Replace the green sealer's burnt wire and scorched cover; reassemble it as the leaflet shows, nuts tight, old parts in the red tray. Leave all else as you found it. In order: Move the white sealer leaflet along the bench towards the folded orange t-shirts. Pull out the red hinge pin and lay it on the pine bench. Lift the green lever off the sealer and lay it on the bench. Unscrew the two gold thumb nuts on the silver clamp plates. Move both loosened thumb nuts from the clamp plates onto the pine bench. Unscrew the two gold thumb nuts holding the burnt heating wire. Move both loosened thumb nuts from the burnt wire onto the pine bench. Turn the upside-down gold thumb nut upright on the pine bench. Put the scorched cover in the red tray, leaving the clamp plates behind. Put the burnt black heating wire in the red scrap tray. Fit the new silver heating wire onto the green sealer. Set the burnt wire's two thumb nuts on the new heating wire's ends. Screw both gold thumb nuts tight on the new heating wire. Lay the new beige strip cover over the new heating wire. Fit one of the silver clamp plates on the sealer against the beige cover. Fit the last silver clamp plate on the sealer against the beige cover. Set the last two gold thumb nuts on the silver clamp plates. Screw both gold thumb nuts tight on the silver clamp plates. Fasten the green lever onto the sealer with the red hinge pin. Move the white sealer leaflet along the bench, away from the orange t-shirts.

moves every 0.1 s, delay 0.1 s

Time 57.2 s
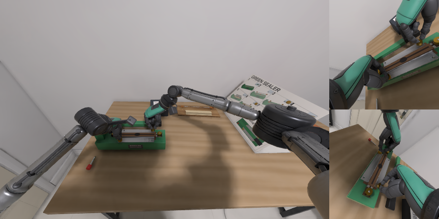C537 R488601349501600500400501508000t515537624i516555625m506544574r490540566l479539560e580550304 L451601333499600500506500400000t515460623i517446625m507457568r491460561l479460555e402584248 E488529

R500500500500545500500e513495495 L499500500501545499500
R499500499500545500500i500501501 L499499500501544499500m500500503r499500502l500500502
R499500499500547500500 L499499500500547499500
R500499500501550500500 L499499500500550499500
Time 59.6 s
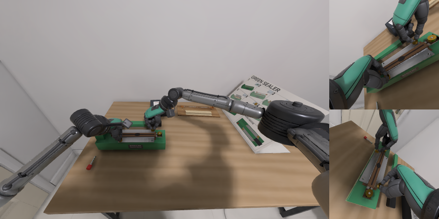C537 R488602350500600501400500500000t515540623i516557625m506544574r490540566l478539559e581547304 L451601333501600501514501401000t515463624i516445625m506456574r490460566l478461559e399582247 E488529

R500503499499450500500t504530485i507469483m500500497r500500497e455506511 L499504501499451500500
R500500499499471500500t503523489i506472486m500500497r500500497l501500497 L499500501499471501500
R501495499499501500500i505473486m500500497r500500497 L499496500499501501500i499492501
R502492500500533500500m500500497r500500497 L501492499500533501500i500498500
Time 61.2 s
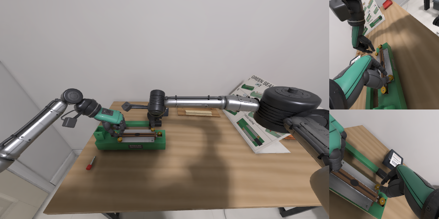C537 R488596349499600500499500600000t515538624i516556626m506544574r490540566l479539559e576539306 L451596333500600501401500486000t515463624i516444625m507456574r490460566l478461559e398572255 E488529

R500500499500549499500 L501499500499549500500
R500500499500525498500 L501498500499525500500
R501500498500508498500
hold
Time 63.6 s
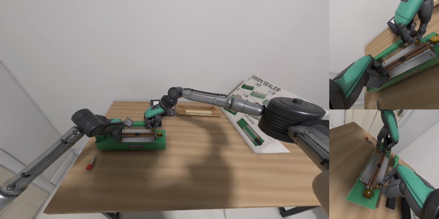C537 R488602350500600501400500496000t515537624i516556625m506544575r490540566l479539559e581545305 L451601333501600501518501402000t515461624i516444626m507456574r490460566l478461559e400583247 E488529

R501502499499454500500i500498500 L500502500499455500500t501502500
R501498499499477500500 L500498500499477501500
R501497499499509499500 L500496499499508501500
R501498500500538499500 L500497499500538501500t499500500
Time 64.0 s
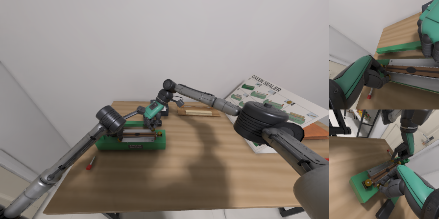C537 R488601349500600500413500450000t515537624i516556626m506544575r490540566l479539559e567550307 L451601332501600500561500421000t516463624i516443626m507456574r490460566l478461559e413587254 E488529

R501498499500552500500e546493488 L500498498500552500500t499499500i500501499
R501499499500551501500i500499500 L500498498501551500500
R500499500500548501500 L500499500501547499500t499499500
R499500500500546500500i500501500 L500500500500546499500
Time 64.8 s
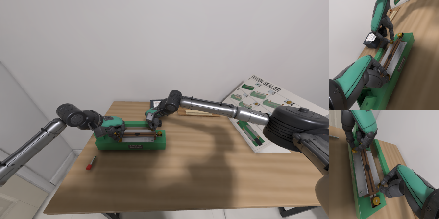C537 R488601349500600500432500573000t515537624i516556625m506544575r490540566l479539559e586550302 L451601332500600500437500422000t515462624i516444625m507456574r490460566l478461559e395578245 E488529

R499500501501560499500 L500499502500559499500
R499500500501562499500e453506512 L500500501500561499500
R500499500500562499500e446502512 L500499500500563499500
R501499500500558498500 L500499500500559499500
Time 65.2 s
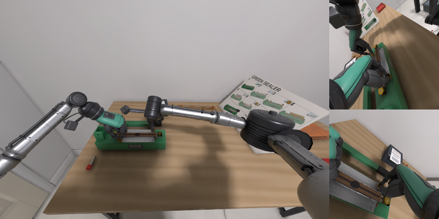C537 R488601349498600500521500598000t515537624i516556625m506544575r490540566l479539559e568555306 L451601332500600501400500508000t515462624i516444625m507456574r490460566l478461559e403571261 E488529

R500504499500538498500 L501502500500538500500
R500507499500512498500 L501505500500511500500
R501506499500479499500 L500505499499478501500
R500505498499452499500t500501500 L500504499499452500500
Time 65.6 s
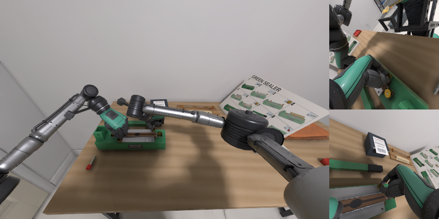C537 R488601350499600501548499588000t515537624i516556625m506544575r490540566l479539559e558557307 L451601333501600501406501535000t515463624i516445625m507456574r490460566l478461559e408568267 E488529

R501505499498440499500 L500504500499440500500i500499501
R501505499498438499500 L499504500499438499500t502500500
R501505499499439500500e543492488 L499504500500440499500
R501505498499441501500e533491490 L500504499500442499500
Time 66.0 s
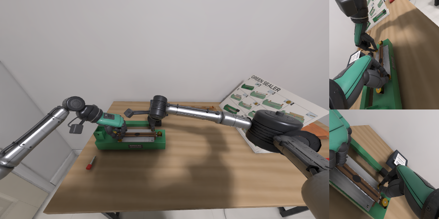C537 R488601350501600500468500595000t516538624i516556625m506544575r490540566l479539559e576555304 L451601333500600500411500455000t514462624i516445625m507456574r490460566l478461559e397575253 E488529

R501505499499445501500t499499500 L500504499500446499500i499498500
R501505500499449500500 L500504500500449499500
R501505500499451500500 L500504500499451500500
R501505500499452500500t499499501i500499501 L500504500499451500500
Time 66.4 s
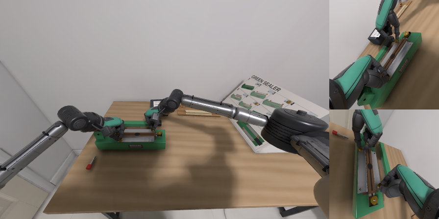C537 R488601349501600501412500547000t515538624i516557625m506544575r490540566l479539559e585552302 L451601333501600501466501406000t515462624i516444625m507456574r490460566l478461559e394578244 E488529

R501505500499452500500 L500504500500451500500
R501506499499448500500i500498500 L500504500500448500500
R501506499499442500500 L500504501499443500500t500501501i500500501
R501503499499453500500t500499500e458497510 L500501500499454500500
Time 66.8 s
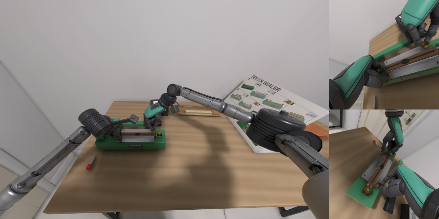C537 R488601350500600501403501478000t514538625i516556626m506544575r490540566l479539559e577554304 L451601333501600501536501407000t516461624i516443625m507456574r490460566l478461559e403584249 E488529

R501499499499476500500 L500497500499477500500
R501498499499509500500 L500496499500508500500
R501498499500538500500 L500497499500538500500
R501498499500552500500t501500499i500499499 L500498499500552501500i500501499
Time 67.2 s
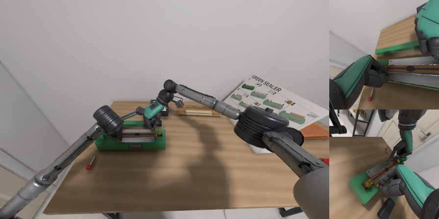C537 R488601349501600500407501462000t514537625i516556626m506544575r490540566l479539559e569553306 L451600332501600500551500414000t516463625i516443626m507456574r490460566l478461559e411586254 E488529

R500499499500552500500e538492489 L500498499501552500500
R500500500500549501500 L500499500501549499500
R499500499500548501500i500501500e517499493 L500500500500548499500
R499500498500547501500e505518493 L500499500500548499500
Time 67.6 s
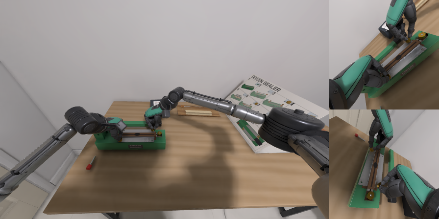C537 R489601349501600500406501534000t515537624i516555625m506544575r490540566l479539559e584551302 L451600332500600500480500402000t516463625i516445625m507456574r490460566l478461559e398581245 E488529

R499499499500549500500e494528495 L499498500501550499500
R499500500500554500500 L499499501501554499500
R499500501500559499500t500501501 L499499501500558499500
R499500501501561499500 L500499501500560499500
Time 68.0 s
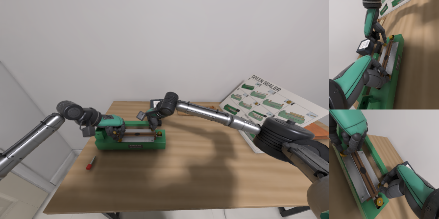C537 R488600349500600499453500588000t515537624i516555625m506544575r490540566l479539559e583559300 L451600332499600500419500441000t516463625i516445625m507456574r490460566l478461559e394576247 E488529

R500500500501562499500e452503512 L500499501500561499500
R500500500500563499500 L501499500500562500500
R500500500500554498500 L501500500500553500500
R500505498499531498500 L500504500500531500500
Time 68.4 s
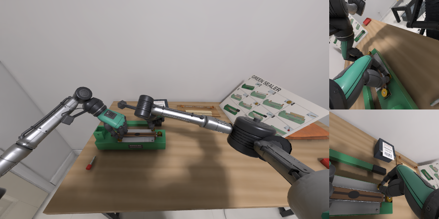C537 R488600349498600501538500593000t515538625i516555625m506544575r490540566l479539559e565562304 L451600332500600501403500524000t516463625i516445625m507456574r490460566l478461559e403570262 E488529

R501507498500501499500 L500506500499501500500
R501506498499469499500 L500505499499469500500t499500499
R501506498498448499500i500501501 L500504499499448500500
R500506499498439499500i500501501 L500504500499439500500
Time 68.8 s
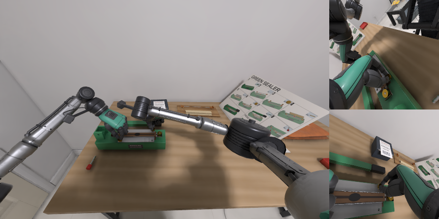C537 R488601350499600501526499596000t516539625i516556625m506544575r490540566l479539559e562563304 L451601333501600501401501513000t514463624i516445625m507456574r490460566l478461559e405570264 E488529

R501506499499438499500t499499499e549492489 L500504500500437500500i500499501
R501506498499438500500t498498499e541490490 L500504500500438500500
R502506499499440500500e529491492 L500504499500441499500
R501506500499445500500t499499500 L500504500500445499500i500498500
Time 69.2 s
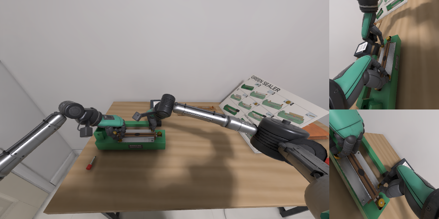C537 R488601350500600501443499582000t515538624i516556626m506544575r490540566l479539559e581560301 L451601333500600501427500432000t514462624i516445626m507456574r490460566l478461559e395575248 E488529

R501506500499448500500 L500504500500448499500
R501506500498449500500 L500504500500449499500
R501506500498449500500 L500504500500448499500i499499500
R501506500498446500500 L500504501499446500500
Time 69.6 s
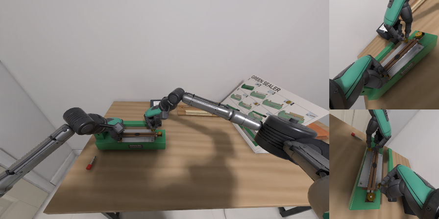C537 R488601350501600501403501522000t515537624i516556626m506544575r490540566l479539559e583558301 L451601333501600501492501400000t515462624i516443626m507456574r490460566l478461559e396579245 E488529

R501506499499442500500 L500504501499442500500
R500505499499448500500i500500499 L500504500499448500500
R500505499498469500500 L500504499500469500500
R501505499498488500500 Li500501500
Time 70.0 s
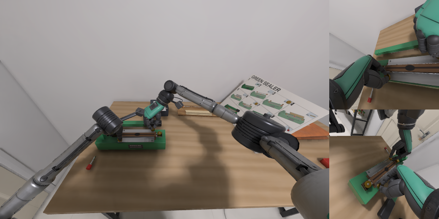C537 R488601349500600501412500452000t515537624i516556625m506544575r490540566l479539559e568558305 L451601333501600501560500420000t515462624i516443626m507456574r490460566l478461559e410585254 E488529

hold
L500504499499499500500
Rt501500501i500499501
R501503499t502500501 L500502499i500501500
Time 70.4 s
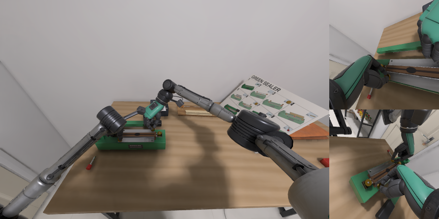C537 R488601349500600500414500448000t514538624i516557625m506544575r490540566l479539559e565557306 L451601333501600501563501422000t515462624i516443626m507456574r490460566l478461559e412586255 E488529

R501499499 L500499499t501500501
R501497499500509499500e511498499 L500497500499509500500i500502500
R501498500500532499500 L500497500500531500500
R500498500500550500500 L500498499500550500500e462487475
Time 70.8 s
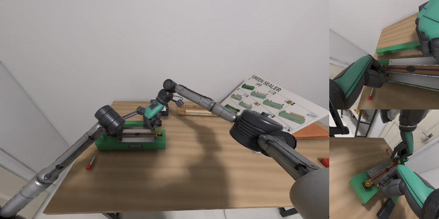C537 R488601349502600500406502466000t516538625i516557626m506544575r490540566l479539559e570557304 L451601332500600500547500412000t516462625i516445626m507456574r490460566l478461559e408585253 E488529

R500499498500555501500t499500500i500499499 L500499498501555500500i500500499
R500500498500553501500 L500499499501553499500t499500500i500499500
R499500499501551501500 L500499500501551499500i500499500
R499500500500550501500 L500499500500550499500
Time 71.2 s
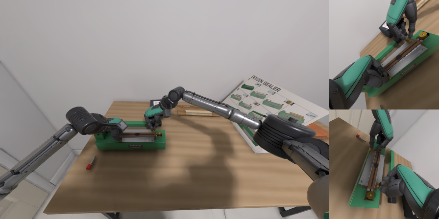C537 R488601349501600500409501541000t515538625i516555625m506544575r490540566l479539559e584557300 L451601332499600500473500404000t515462625i516444626m507456574r490460566l478461559e395578245 E488529

R499499500500551500500 L499499500500551499500
R500500500500555500500 L499499501500554499500
R499500500501558500500 L499499501500558499500
R499501500500561499500 L500500501500560499500
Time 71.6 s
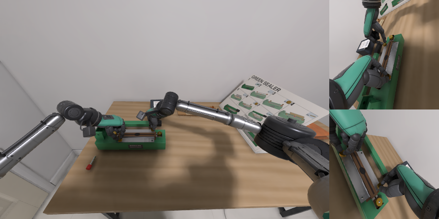C537 R488600349499600500453500588000t515538625i516556625m506544575r490540566l479539559e583558301 L451600332499600500419499441000t515462625i516444626m507456574r490460566l478461559e394575247 E488529

R499500500500562499500 L500500501500561499500
R500500500500563499500 L500499501500562499500
R500501499500554498500e448505505 L500500500500553500500
R500505498499531498500 L501504500499531500500
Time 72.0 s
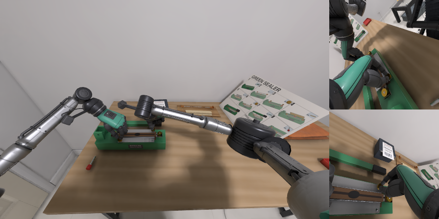C537 R488600349498600501545500589000t515538625i516556625m506544575r490540566l479539559e560563304 L451600332501600501405500532000t515462625i516444626m507456574r490460566l478461559e406568265 E488529

R500506499499501498500 L501506499499501501500
R501506499499469499500 L500505499500469501500
R501505499499448499500 L500505499500448500500t500500499
R501505499499439499500 L500505500499439499500
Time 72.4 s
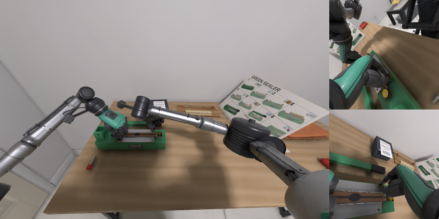C537 R488601350499600501526499596000t516538625i516556625m506544575r490540566l479539559e562563305 L451601333500600501401500513000t514463625i516445625m507456574r490460566l478461559e405569264 E488529

R501505499499438499500 L500505500499437499500t502499499
R501505499499439500500 L500505499499438499500
R501505499499441500500t498499500i500500501e529488493 L500505499500441499500i500498500
R501505499499445500500e519476499 L500505499500446499500i499498500
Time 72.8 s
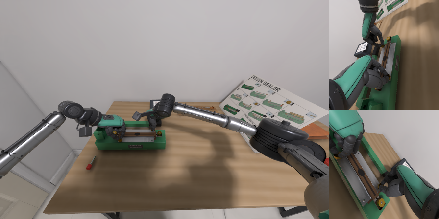C537 R488601349501600501435500576000t516539624i516556626m506544575r490540566l479539559e583559301 L451601333500600501434501425000t515462624i516444625m507456574r490460566l478461559e393575246 E488529

R502505500499450500500e507478503 L500505500500450500500t500500501
R502505501499452500500t499498500e496492504 L500504500499451500500
R501505501498452500500e484504506 L500504500499451499500
R501505501498451500500i500500499e474507509 L500505500499451499500i500500501
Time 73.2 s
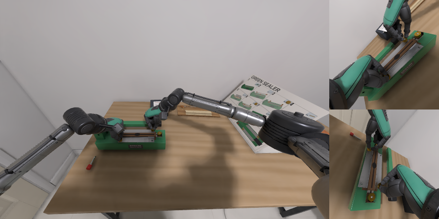C537 R488601350501600501403500525000t514538624i516556626m506544575r490540566l479539559e584553302 L451601333500600501489501401000t515461624i516443625m507456574r490460566l478461559e395578245 E488529

R500506500498446500500t501500500e461505511 L500505500499446500500t500502501
R500505499499444500500t501501500e451501512 L500504500499444500500
R500501499499461500500e464497508 L500501500500462500500t500503500
R501497499499488500500i500499500 L500497500500488501500
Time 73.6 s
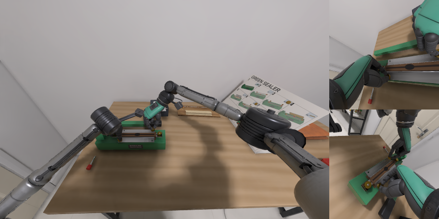C537 R488602350500600501411501454000t514537624i516557625m506544575r490540566l479539559e570555306 L451601333501600501558500419000t515461625i516444626m507456574r490460566l478461559e407584254 E488529

R501497499499521500500 L500497499500521501500
R501497499500546500500 L500497499500546500500t500501500
R500498499500553500500i500498499 L500498498500553500500t500499500i500500499
R499499499500551501500e533492490 L500498498501551500500
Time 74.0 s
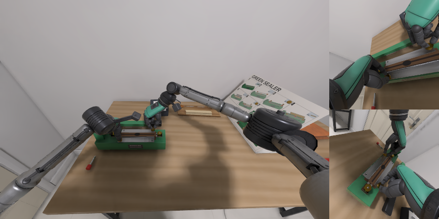C537 R489600349501600501401501489000t515538624i516557626m506544575r490540566l479539559e575554304 L451600332500600500525500403000t515463624i516443626m507456574r490460566l478461559e404583251 E488529

R499500499500548501500i500499500 L500500500501548499500
R500500499500547501500 L500500501501547499500
R500500499500548500500i500501500 L500499500500548499500
R499499500500551500500 L499498500500550499500
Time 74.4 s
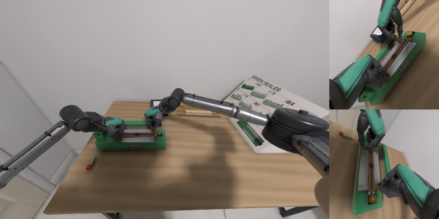C537 R489600349501600500421501562000t515538624i516555625m506544575r490540566l479539559e586551301 L451601332499600500449499414000t515462624i516444625m507456574r490460566l478461559e393576245 E488529

R499500500500554500500 L499499501500553499500
R499500500500557500500e471505510 L500499501500557499500
R499500501500560499500 L500499501500560499500
R500499501501562498500 L500499501500562499500
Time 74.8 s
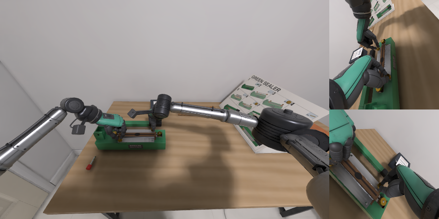C537 R488600349499600500490500600000t515538624i516556625m506544575r490540566l479539559e575553305 L451600332499600500403499477000t515462624i516444625m507456574r490460566l478461559e398572255 E488529

R500500500500563498500e442508509 L500500501500562499500
R500502499500548499500 L501502500500547500500
R500506499500523498500 L501505500500522500500
R501507499500491498500 L500505499499490501500
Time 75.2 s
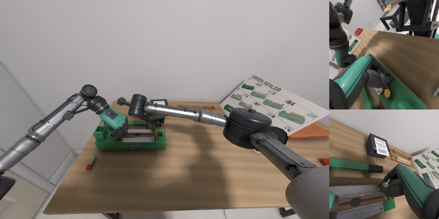C537 R488601349499600501551500586000t515538624i516556625m506544575r490540566l479539559e560556306 L451601332501600501408501539000t516462624i516444625m507456574r490460566l478461559e407567266 E488529

R500505499499462499500i500500501e534494498 L500505499499461501500i500500501
R500505499499444499500e550491494 L500505499499444500500
R501505499499438499500e553492490 L500505500500438499500
R501505499499437500500e546493488 L500505500500438499500
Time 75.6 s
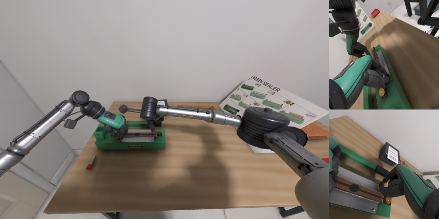C537 R488601350500600501499499600000t516538624i516556626m506544575r490540566l479539559e569554306 L451601333500600501401500485000t514462624i516445625m507456574r490460566l478461559e400571259 E488529

R501506499498438500500e536493489 L500505499499439499500
R501505499499443500500t499499500e524483493 L500505499499443499500e491509476
R501505499499449501500e513479498 L500505500500449499500
R501505500499454501500e502489501 L500505500500453499500
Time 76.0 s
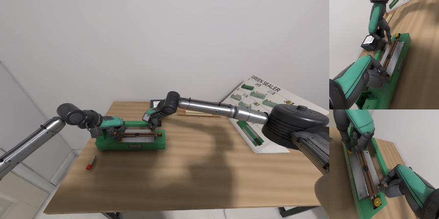C537 R488601349501600501425500566000t515538624i516556626m506544575r490540566l479539559e584549303 L451601333500600501445501417000t515462624i516445626m507456574r490460566l478461559e392575246 E488529

R501505501499456500500e493502503 L500505500500454500500i499499500
R501505500499455500500 L500505500499455500500
R501505500499454500500 L500505500499454500500
R501505500499448500500i500499499 L500505500499448500500
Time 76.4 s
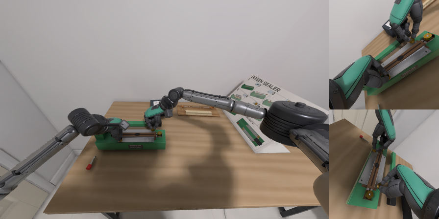C537 R488601350500600501400500508000t515537624i516557626m506544575r490540566l479539559e583547304 L451601333501600501506501400000t515462624i516444626m507456574r490460566l478461559e397579246 E488529

R500505499499444500500 L500504500499444500500
R500501499498460500500 L500501499500460500500
R500497499499485500500 L500497499500485500500
R501494499500518499500i500498500e519493497 L500494499500518500500
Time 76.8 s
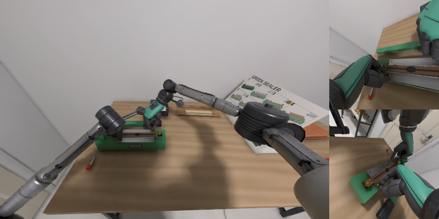C537 R488601349500600500414500450000t515537624i516557625m506544575r490540566l479539559e567550307 L451601332501600501562500422000t515462624i516444626m507456574r490460566l478461559e411585255 E488529

R501491499500544499500e542489491 L501491499500544500500
R501490499500553500500i500499500e544487489 L501490498500553500500
R499492499500550501500e535486490 L500492499501550500500i500501500
R499493500500547501500i500501500e523484493 L500493500501547499500
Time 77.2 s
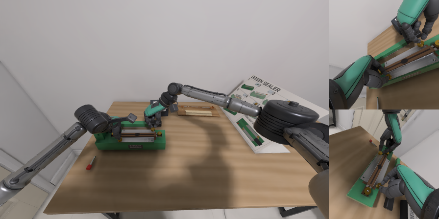C537 R488598349501600500400501505000t515537624i516555625m506544575r490540566l479539559e579547305 L451598333499600500510500400000t515462624i516444626m507456574r490460566l478461559e401581250 E488529

R499494500500545501500e515484495 L499494501501545499500
R499494499500544501500 L500493500501544499500
R500497499500546500500 L500495500500546499500
R500498500500550500500 L499496500500549499500
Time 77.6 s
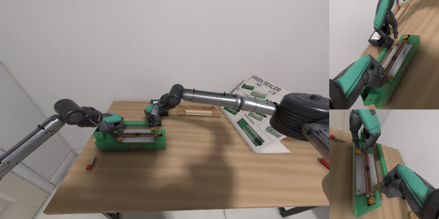C537 R488596349500600500423500564000t515537624i516556625m506544575r490540566l479539559e586541302 L451596332499600500447500415000t515462624i516444626m507456574r490460566l478461559e393575246 E488529

R499498501500554500500 L499498501500553499500
R499499501500558499500e463499513 L500499501500557499500
R500500501500561499500 L501500501500560499500
R500499501501562498500 L500500501500562500500
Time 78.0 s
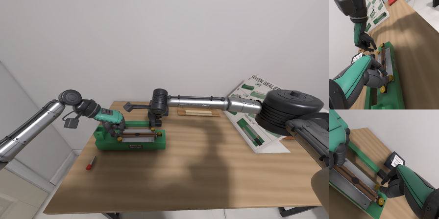C537 R488595349499600500490500600000t515537624i516556625m506544575r490540566l479539559e578540306 L451595332500600501403500477000t515462624i516444626m507456574r490460566l478461559e396571254 E488529

R500500499500557498500e447505508 L500499500500557500500
R500500498500536498500 L501498500500535500500
hold
L500499499500502501500
